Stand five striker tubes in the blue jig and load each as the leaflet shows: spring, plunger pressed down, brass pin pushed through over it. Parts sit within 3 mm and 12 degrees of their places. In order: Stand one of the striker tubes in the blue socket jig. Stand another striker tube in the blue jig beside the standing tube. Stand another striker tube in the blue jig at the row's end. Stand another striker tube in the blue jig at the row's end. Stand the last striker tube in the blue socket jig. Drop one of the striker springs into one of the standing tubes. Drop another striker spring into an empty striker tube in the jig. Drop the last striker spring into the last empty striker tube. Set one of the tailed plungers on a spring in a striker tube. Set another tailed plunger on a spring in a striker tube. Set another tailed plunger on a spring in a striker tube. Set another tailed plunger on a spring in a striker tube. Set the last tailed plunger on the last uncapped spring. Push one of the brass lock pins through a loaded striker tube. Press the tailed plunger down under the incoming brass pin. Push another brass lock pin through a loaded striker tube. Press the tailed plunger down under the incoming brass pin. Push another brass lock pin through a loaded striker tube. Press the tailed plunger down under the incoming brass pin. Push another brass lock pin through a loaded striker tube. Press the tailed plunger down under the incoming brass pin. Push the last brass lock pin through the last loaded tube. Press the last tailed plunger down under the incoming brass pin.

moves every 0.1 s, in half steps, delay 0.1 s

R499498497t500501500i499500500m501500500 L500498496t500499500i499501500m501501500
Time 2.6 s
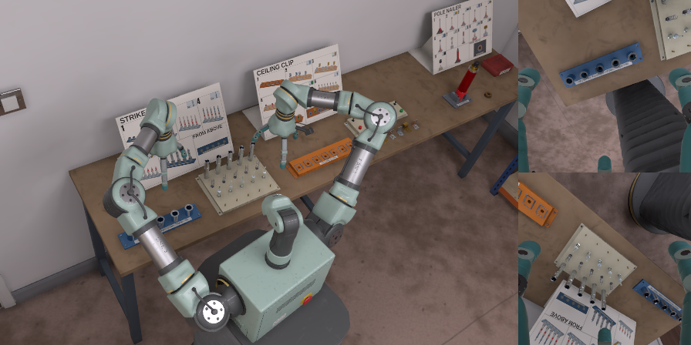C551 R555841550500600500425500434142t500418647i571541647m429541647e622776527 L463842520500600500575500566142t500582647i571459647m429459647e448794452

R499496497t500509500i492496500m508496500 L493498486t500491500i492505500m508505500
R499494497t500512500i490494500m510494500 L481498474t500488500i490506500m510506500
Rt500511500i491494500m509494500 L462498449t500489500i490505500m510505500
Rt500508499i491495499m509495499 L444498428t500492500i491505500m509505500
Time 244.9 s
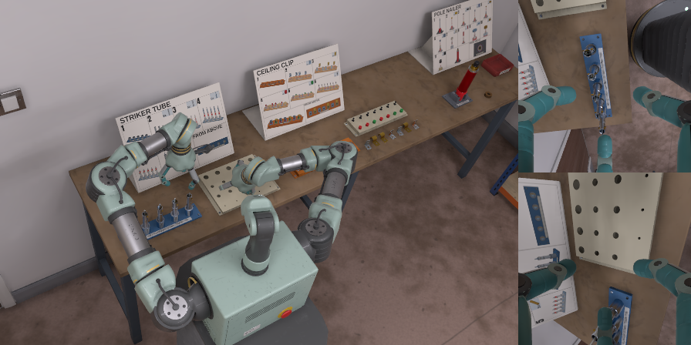C551 R522884541472585544497545411070t500457646i537522646m463522646e606830532 L478852516500600500581500442070t500543646i537478646m463479647e436789459

hold
hold
hold
hold
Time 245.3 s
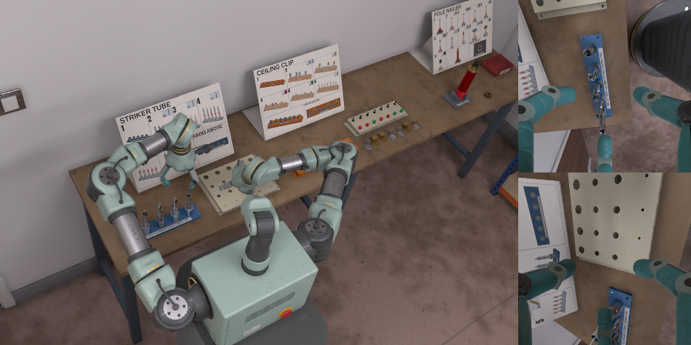C551 R522884541472585544497545411070t500457646i537522646m463522646e606830532 L478852516500600500581500442070t500543646i537478646m463479647e436789459

done
